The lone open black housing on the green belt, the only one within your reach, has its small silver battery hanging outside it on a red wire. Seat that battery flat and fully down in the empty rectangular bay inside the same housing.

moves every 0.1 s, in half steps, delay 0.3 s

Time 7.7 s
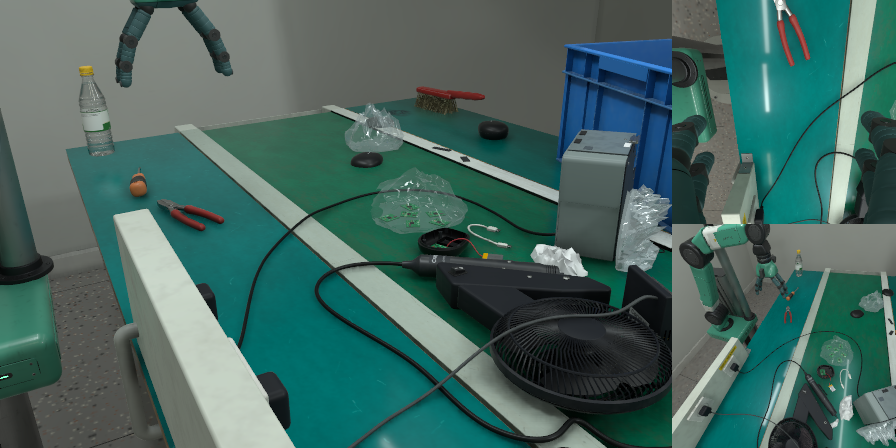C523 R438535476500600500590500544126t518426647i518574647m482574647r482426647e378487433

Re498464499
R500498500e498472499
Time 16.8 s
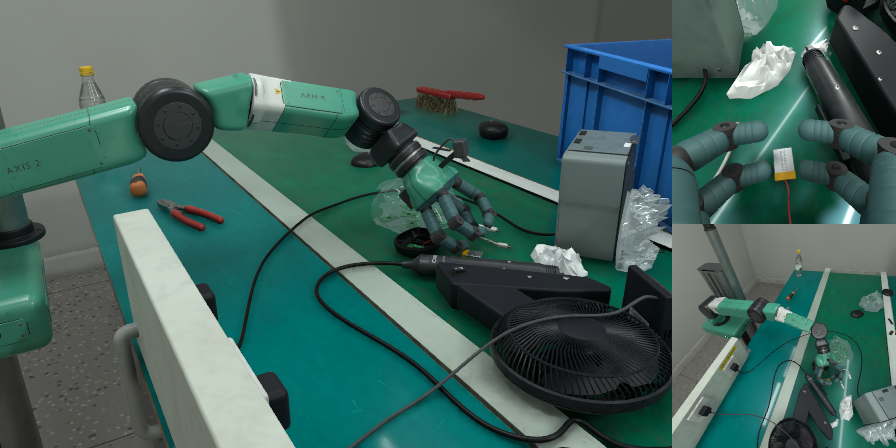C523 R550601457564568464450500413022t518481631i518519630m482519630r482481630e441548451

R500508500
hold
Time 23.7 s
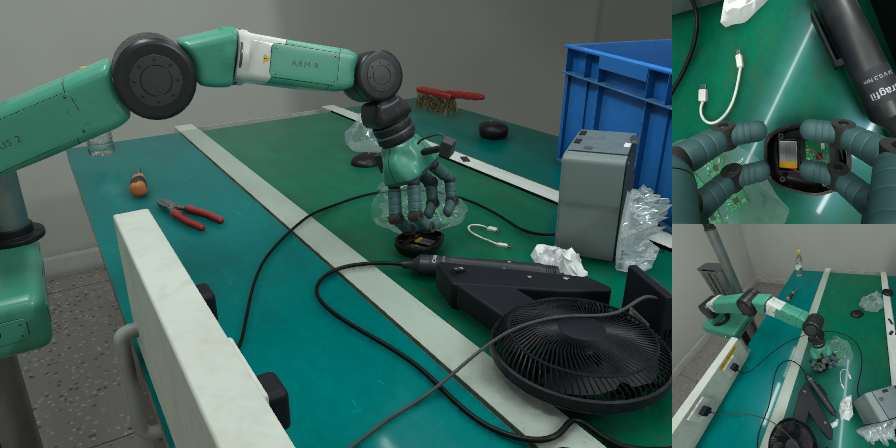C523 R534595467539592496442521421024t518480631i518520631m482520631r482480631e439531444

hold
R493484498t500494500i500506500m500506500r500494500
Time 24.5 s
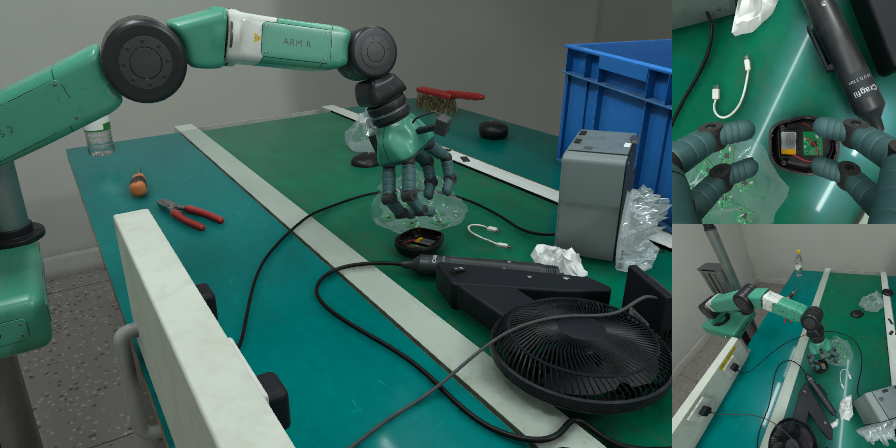C523 R531587466539592496442521421051t518468635i518535638m482534638r482466638e436524444

R484468500
R494484500
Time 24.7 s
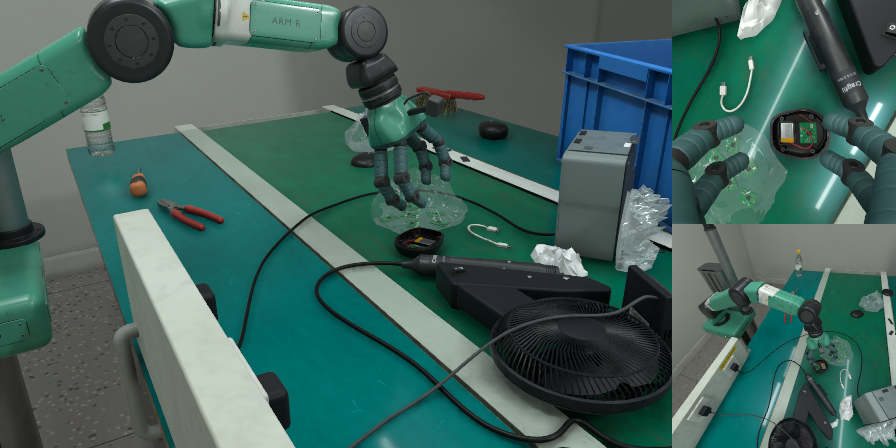C523 R527579466539592496442521421068t518458645i518542645m482542645r482458645e431515443

R498494501
hold
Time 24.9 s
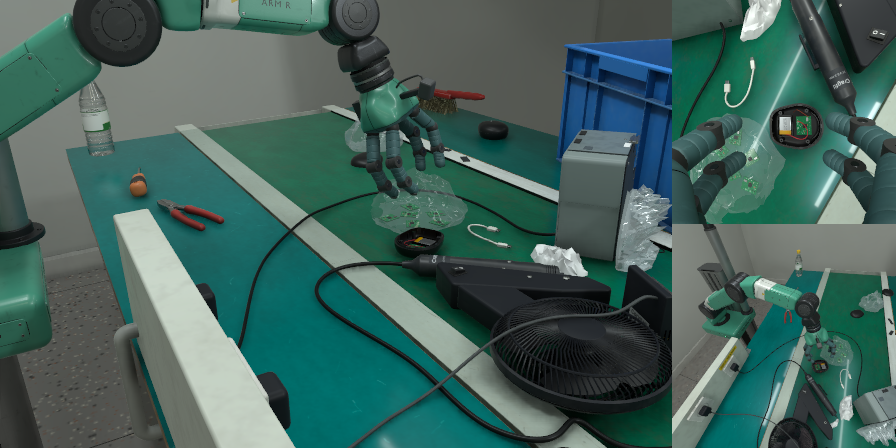C523 R526575466539592496442521421070t518457646i518543645m482543646r482457645e430514442

hold
hold
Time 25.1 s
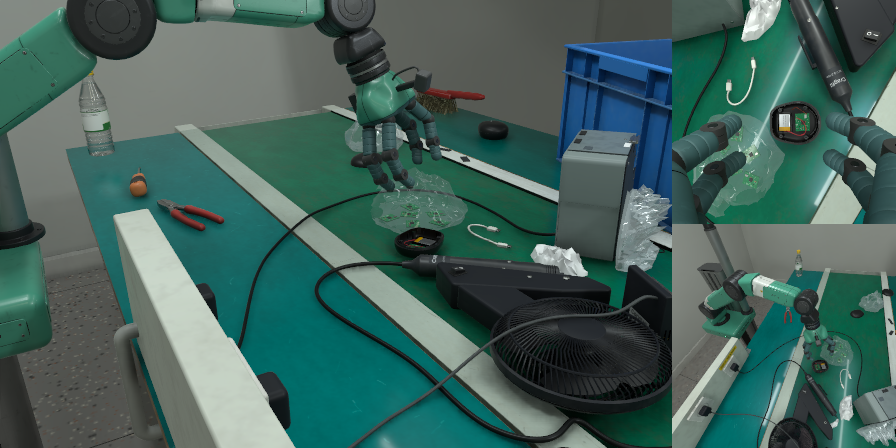C523 R525573466539592496442521421070t518457646i518543645m482543646r482457646e429512442

hold
hold
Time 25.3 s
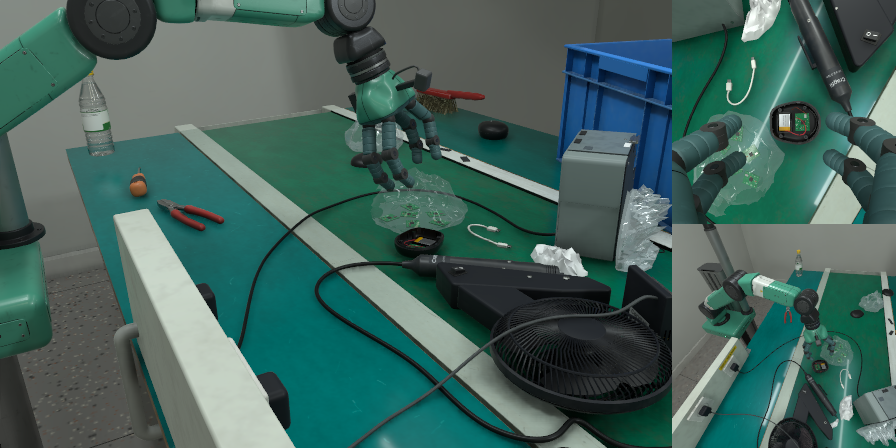C523 R525573466539592496442521421070t518457646i518543645m482543646r482457646e429512442

hold
hold
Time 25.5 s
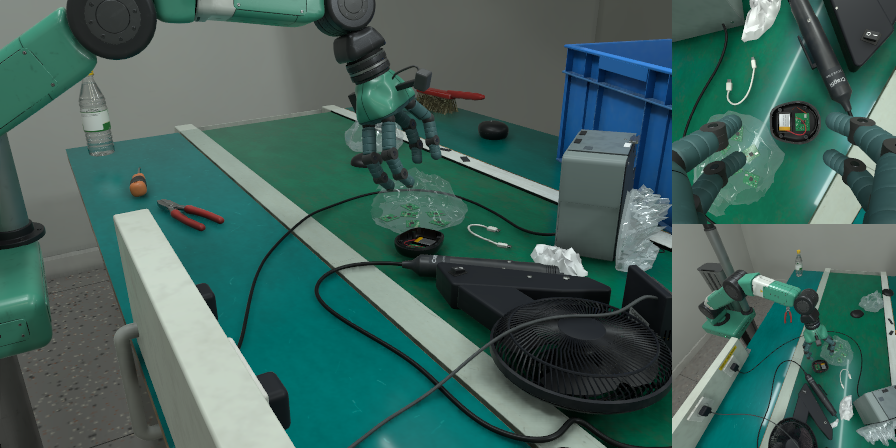C523 R525573466539592496442521421070t518457646i518543645m482543646r482457646e429512442

hold
hold
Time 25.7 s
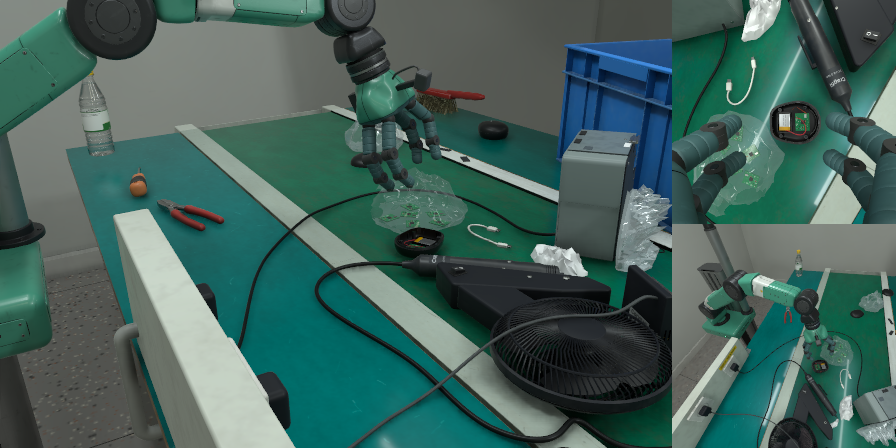C523 R525573466539592496442521421070t518457646i518543645m482543646r482457646e429512442

hold
hold
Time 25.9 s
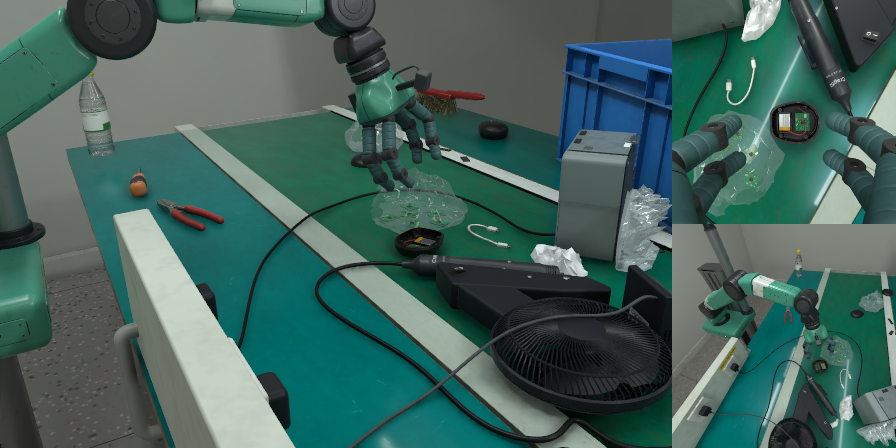C523 R525573466539592496442521421070t518457646i518543645m482543646r482457646e429512442

done
